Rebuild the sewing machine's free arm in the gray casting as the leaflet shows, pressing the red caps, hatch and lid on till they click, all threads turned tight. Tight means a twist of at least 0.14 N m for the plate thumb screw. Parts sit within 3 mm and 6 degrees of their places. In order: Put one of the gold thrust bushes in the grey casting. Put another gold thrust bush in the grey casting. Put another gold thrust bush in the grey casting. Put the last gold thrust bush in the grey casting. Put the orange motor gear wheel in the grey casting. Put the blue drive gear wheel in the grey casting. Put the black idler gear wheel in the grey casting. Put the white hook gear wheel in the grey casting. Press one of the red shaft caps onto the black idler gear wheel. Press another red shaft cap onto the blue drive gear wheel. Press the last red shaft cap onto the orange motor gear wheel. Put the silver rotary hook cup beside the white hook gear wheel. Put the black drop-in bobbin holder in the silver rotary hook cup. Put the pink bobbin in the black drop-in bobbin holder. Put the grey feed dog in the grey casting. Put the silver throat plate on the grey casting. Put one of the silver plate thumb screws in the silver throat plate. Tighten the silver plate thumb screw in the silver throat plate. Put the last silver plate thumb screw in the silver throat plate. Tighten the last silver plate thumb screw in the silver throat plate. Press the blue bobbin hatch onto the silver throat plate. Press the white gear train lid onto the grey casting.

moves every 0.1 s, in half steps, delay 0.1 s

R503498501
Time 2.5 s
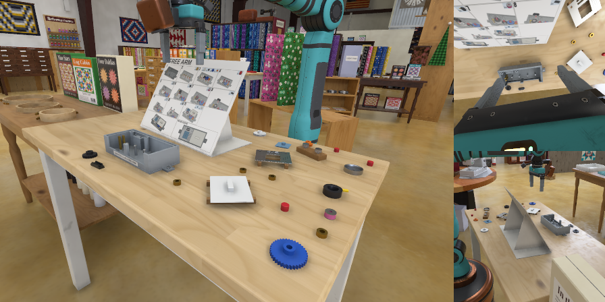C522 R471507423500600500583500444110

E494509
E480530
E465550
E461556
E471542
hold
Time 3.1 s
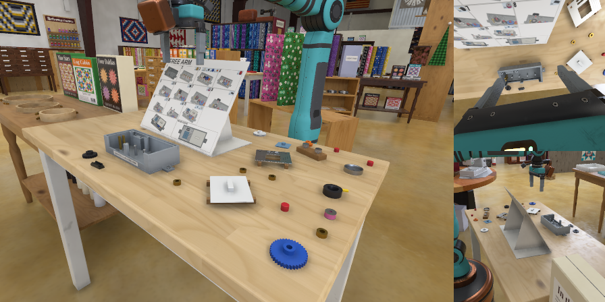C522 R471507422500600500583500444110

hold
hold
hold
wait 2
R503512486
R505528468500502500500
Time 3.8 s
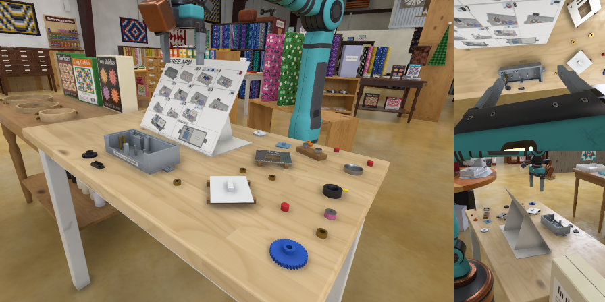C522 R471507422500600500583500444110

R506558438500504500500
R509582409500508500500
R511602388500510500500
R511614377500512500460
R512616373498512501460
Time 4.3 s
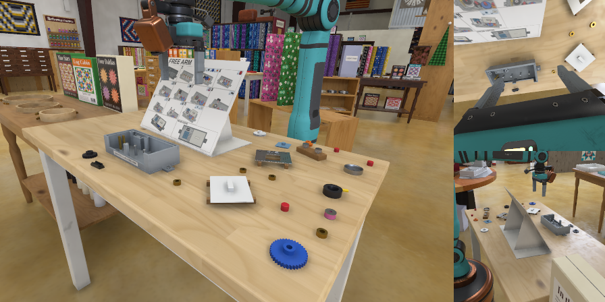C522 R472520409500600501581500441110

R513620370498514501460
R513620369498514501460
R512622370498514501470
R511628385497512500500
R510630401497512500500
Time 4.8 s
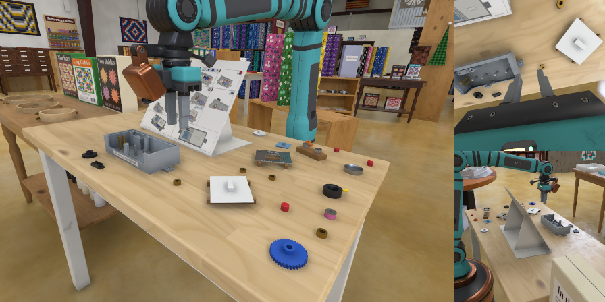C522 R474543385500600501575501434032

R508616431
R505594458499506501500
R503562480
hold
hold
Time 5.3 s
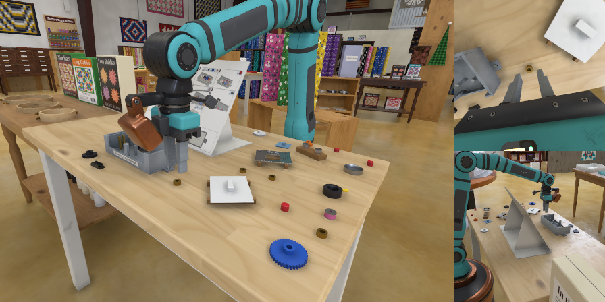C522 R475562373500600500572501431032

hold
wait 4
R503496503
hold
hold
R501508504
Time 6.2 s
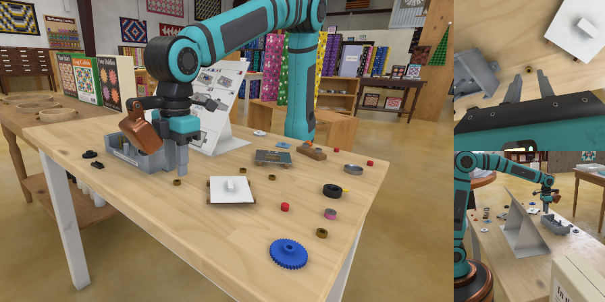C522 R475563373500600500572500431032

R500520506
R500532506
R500536503
R501532501
R501524501
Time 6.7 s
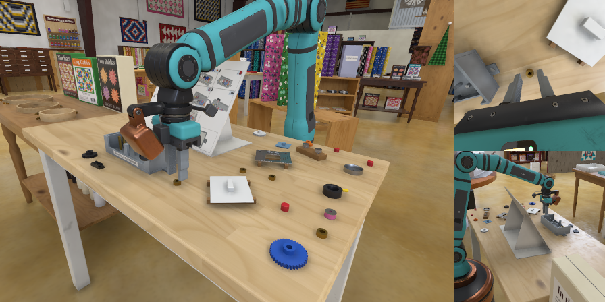C522 R475568374500600500572500431032

R501514501
hold
hold
hold
R501498501500500500468
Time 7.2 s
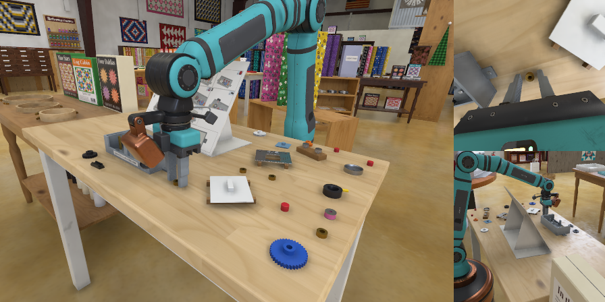C522 R475570374500600500572500431032

hold
hold
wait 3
R501480501
R501460501500504500500
R494426506500514500500
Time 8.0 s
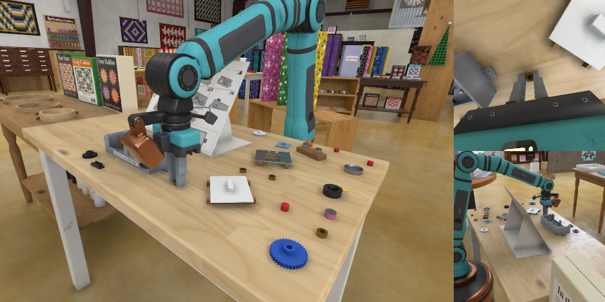C522 R475570374500600500572500431016

R486402514500528500500
R463398531500540500500
R445408547500548500500
R439434551500542500500
R444458546500532500500
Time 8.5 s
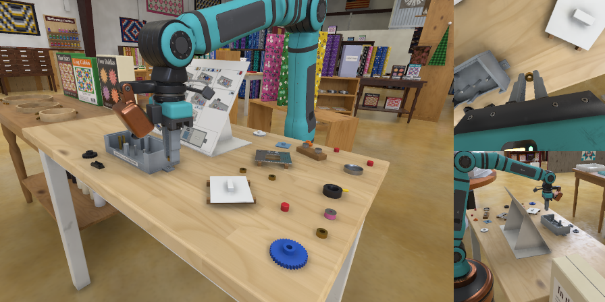C522 R471555377500600500559500419016

R463478531
hold
R493494508500504500500
hold
hold
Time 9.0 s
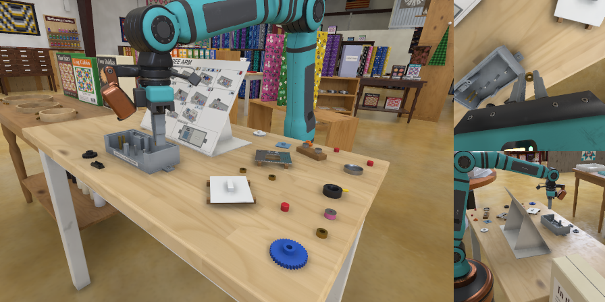C522 R463550383500600500547500412016

hold
hold
B494495500
B483486500
B470476500
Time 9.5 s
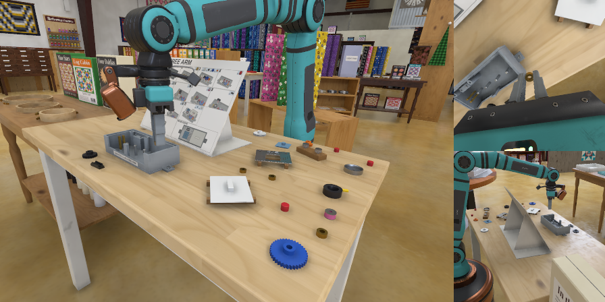C522 R463550384500600500547500412016

B460468500
B454463500
B451461500
B453463499
B458467499
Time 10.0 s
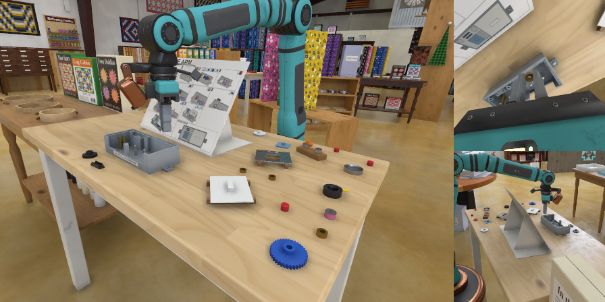C522 R461550415500600500547500412016

B468474499
B479483500
hold
hold
hold
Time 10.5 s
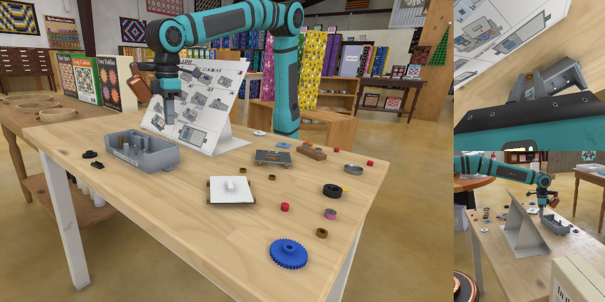C522 R460550427500600500547500412016

hold
hold
hold
hold
R484500496500504500500
R463502489500512500500
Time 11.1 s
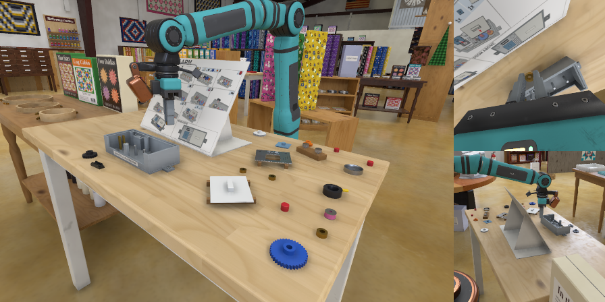C522 R460550427500600500547500412016

R427506480500526500500
R396512470500540500500
R374518463500550500500
R369522462500552500500
R388528470500544500500
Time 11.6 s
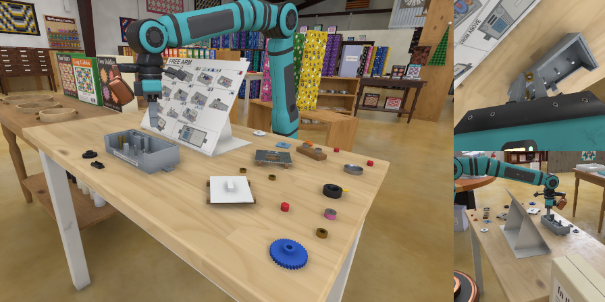C522 R444552422501600500528500404016

R419530478500532502500
R454522487
R479512495500510502500
hold
hold
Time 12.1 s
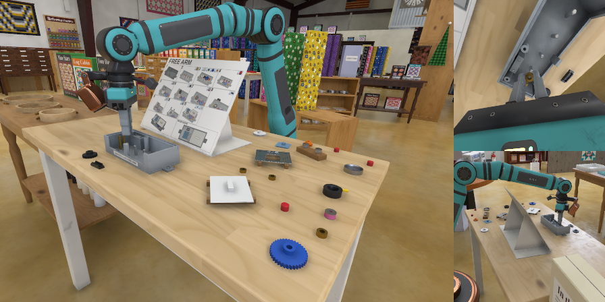C522 R431557418501600500511500401016

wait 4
R504496500
hold
hold
R504504496
R505512492
R505520492
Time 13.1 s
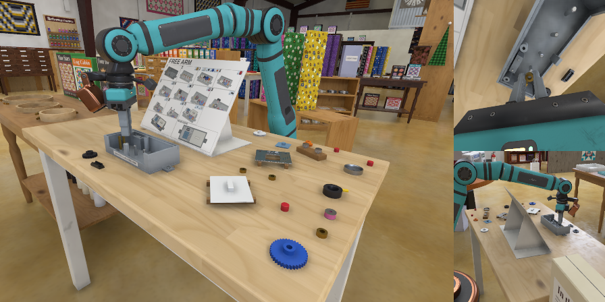C522 R431558418501600500510500400016

R504522496
R502522498
R502522500
R502526500
R502530500
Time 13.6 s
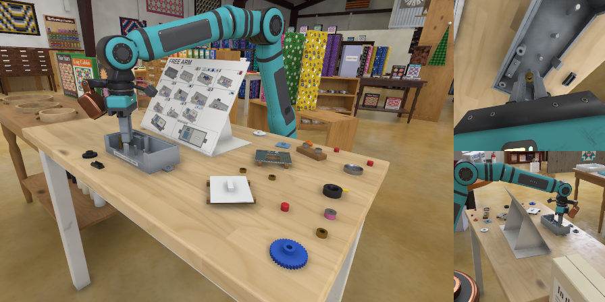C522 R431562417501600500510500400016

R502534500
R502536500
R504530500
R504526500
hold
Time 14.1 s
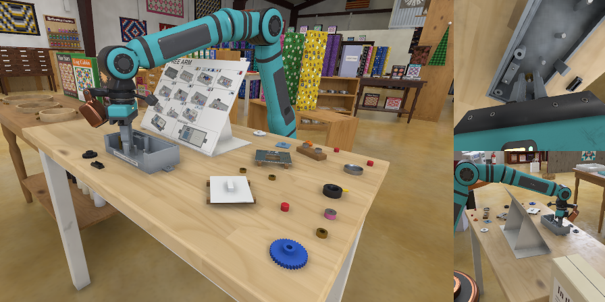C522 R431568418500600500510500400016

R504506500
hold
hold
R504500500500500500510
R504500500500500500509
hold
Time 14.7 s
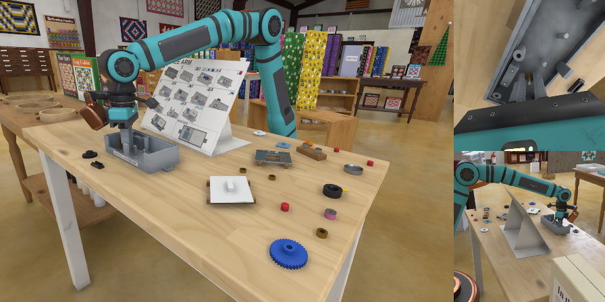C522 R431569418500600500510500400021

R502496500
hold
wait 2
R502476500
R506452499
R521416494
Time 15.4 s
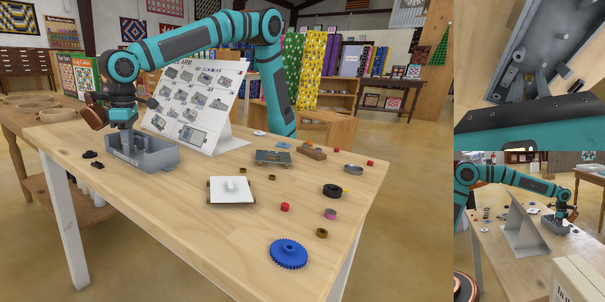C522 R431569417500600500510500400025

R545396488500498500500
R587408474500494500500
R628436462500492500500
R658468452500490500500
R671486448500490500507
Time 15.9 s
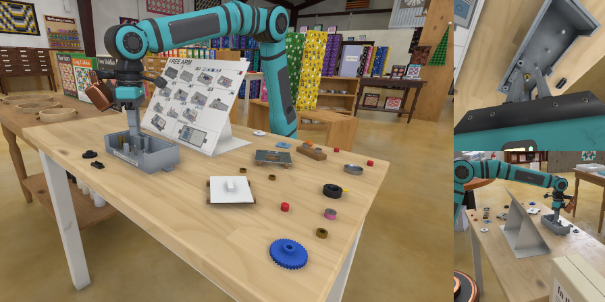C522 R441554414500600500512500401025

R676494446500490500500
R677496447500490500500
R678498447500490500500
R679498447500488498500
R678496448498488498500
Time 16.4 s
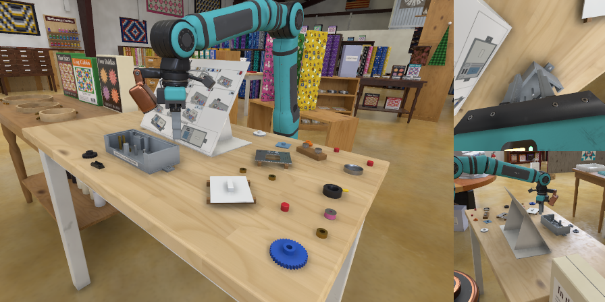C522 R472553404500600500518500402032

R678500446498488498500
R671514449498490498500
R656532454
R618550465500494498500
R574558478
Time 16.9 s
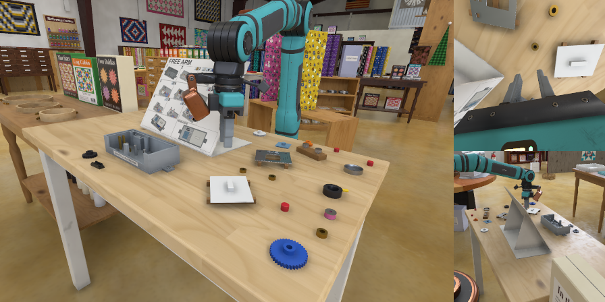C522 R505554395500600500525500403032

R537546491
R515528498498498499500
hold
hold
hold
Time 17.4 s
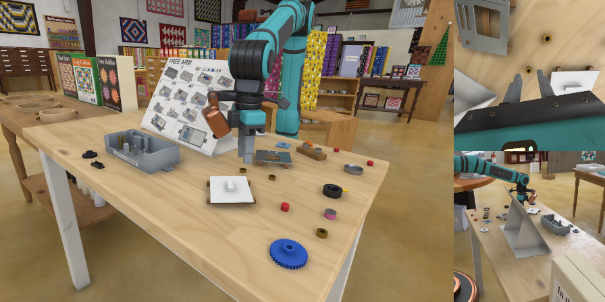C522 R514562392500600500527500404032

hold
hold
R499498502
R498498501
hold
R498498501
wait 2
R499510504
R496522505
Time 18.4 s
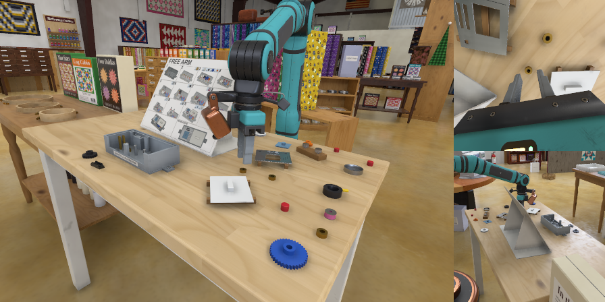C522 R514563392500600500527500404032

R496536505
R499540504
R499536504
R501526502
R499514502
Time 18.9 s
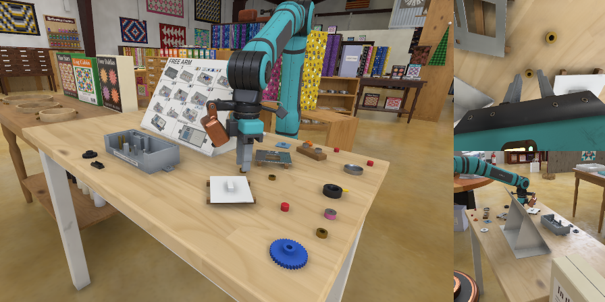C522 R513569392500600500527500404032

hold
hold
R499500502500500500468
hold
R501498502
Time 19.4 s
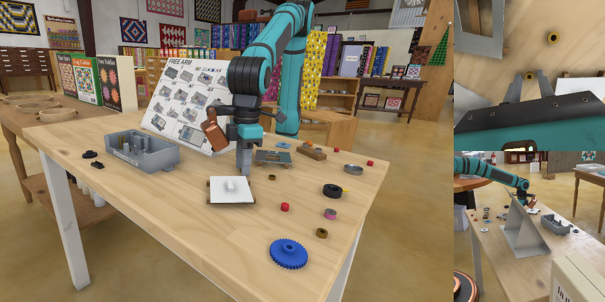C522 R513570392500600500527500404024

hold
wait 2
R499476502
R497452503
R479414507
R454390514
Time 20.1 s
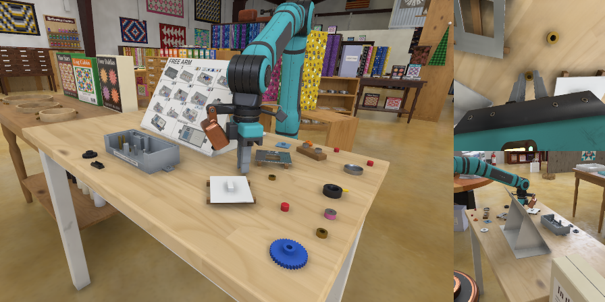C522 R513569392500600500527500404017

R412402523
R372430534
R343464541
R327484545
R325494546
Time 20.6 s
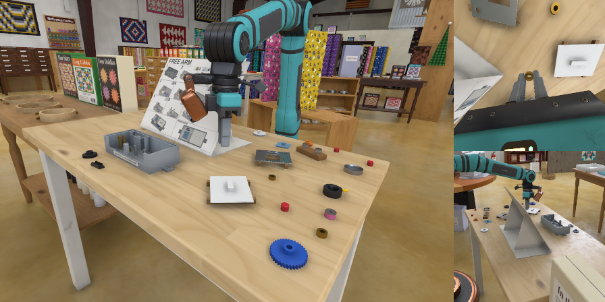C522 R497553396501600500527499404017

R322498548
R322498548
R321500547
R323502546
R332508544
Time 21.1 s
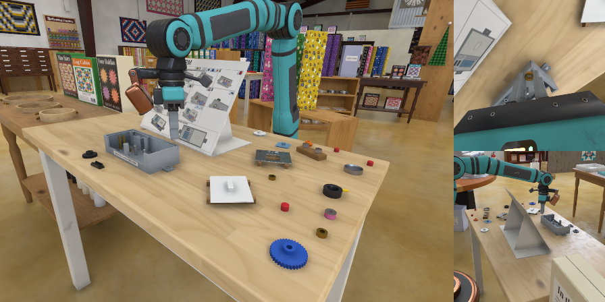C522 R465553404501600500527499404017

R363518538
R398524530
R439522518
hold
hold
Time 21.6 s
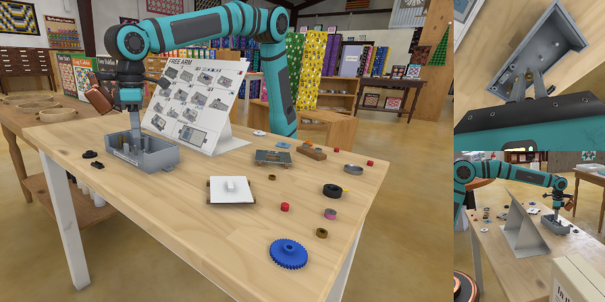C522 R440556411501600500527500404017

hold
hold
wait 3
R504496499
hold
hold
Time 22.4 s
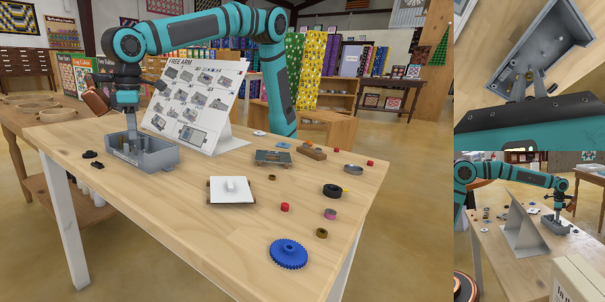C522 R438557411500600500527500404017

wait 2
R504506499
R504514499
R504520499
R504524499
R502522501
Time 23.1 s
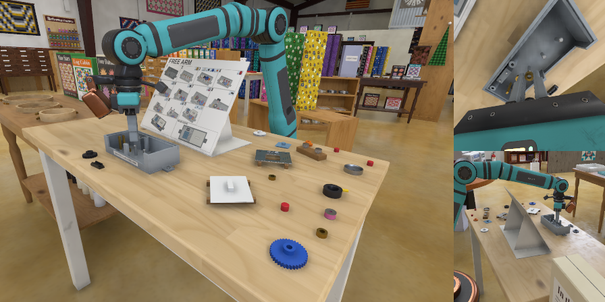C522 R438558411500600500527500404017

R502524501
R502526501
R502530501
R504536499
R504534499
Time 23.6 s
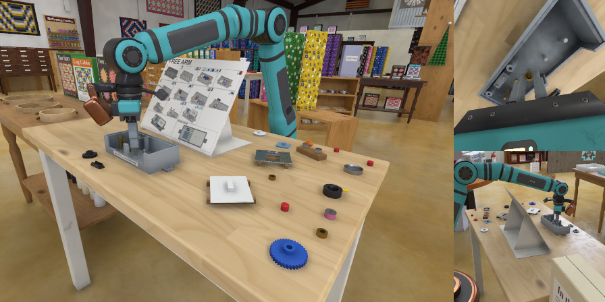C522 R438563411500600500527500404017

R504528499
R504522499
hold
hold
hold
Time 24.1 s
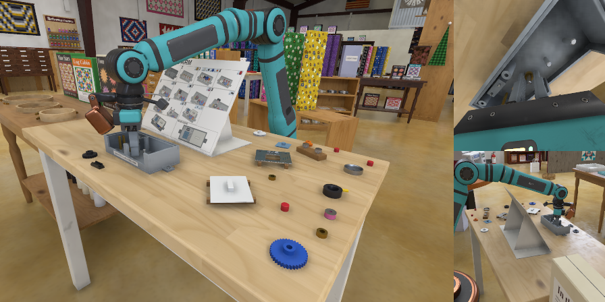C522 R438569411500600500527500404017

hold
R504500501500500500510
R504500499500500500508
R502498501
R502496501
hold
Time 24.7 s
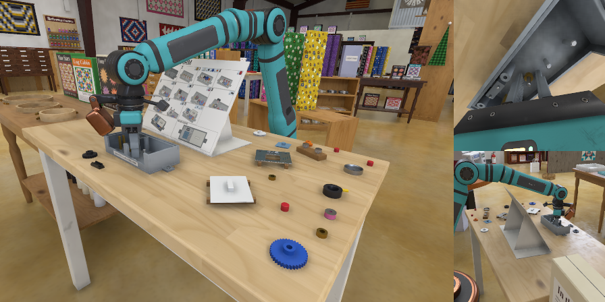C522 R439569411500600500527500404025

hold
R502476501
R504452499
R516416496
R538396490
R579408479
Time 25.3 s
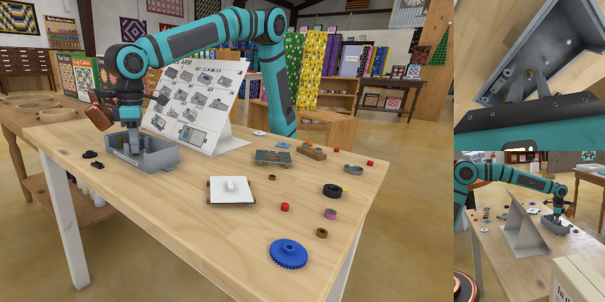C522 R439565410500600500527500404025

R620436465
R651468457
R667486452500500500507
R674492451
R674496451
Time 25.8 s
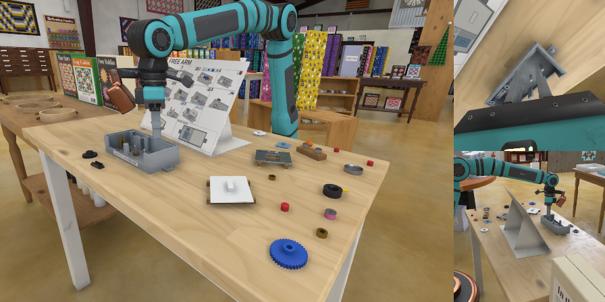C522 R462553404500600500527500404032

R676498452
R676498452
R676498450
R676498450
R674498449
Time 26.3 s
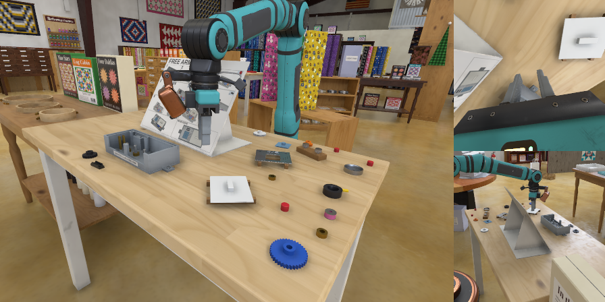C522 R495553394499600500527500404032

R674500451
R664516455
R649534459
R610552471
R570558480499500498500
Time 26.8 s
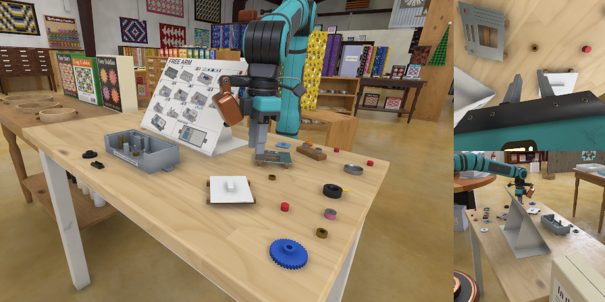C522 R523554386499600500527501404032

R534546491
hold
hold
hold
hold
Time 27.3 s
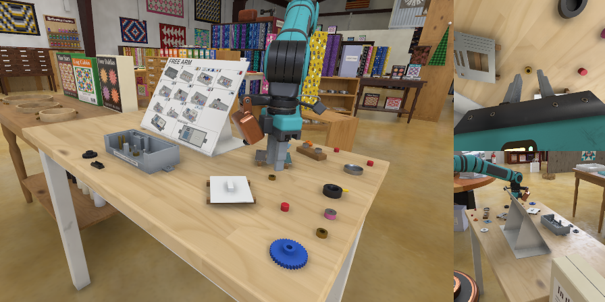C522 R531562383500600500527500404032

hold
hold
hold
R497498503
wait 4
R498508506
R498522508
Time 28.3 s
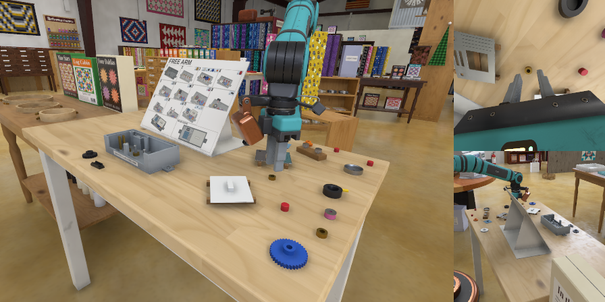C522 R531563383500600500527500404032

R498534508
R498540506
R499534504
R499524502
R499514502
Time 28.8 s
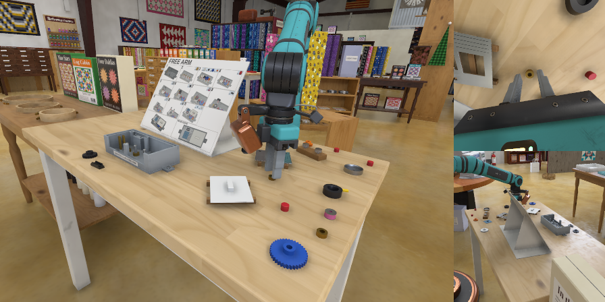C522 R531568384500600500527500404032

hold
hold
hold
R501496502500500500468
hold
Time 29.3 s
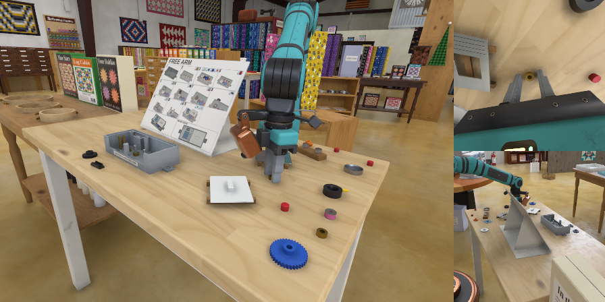C522 R531571384500600500527500404031

hold
R499498502
R499498502
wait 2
R499476502
R497454503
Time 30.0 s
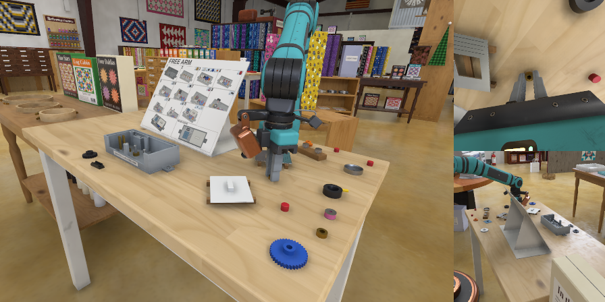C522 R531570384500600500527500404016

R484416506
R461394512
R421402521
R381428531
R352460538
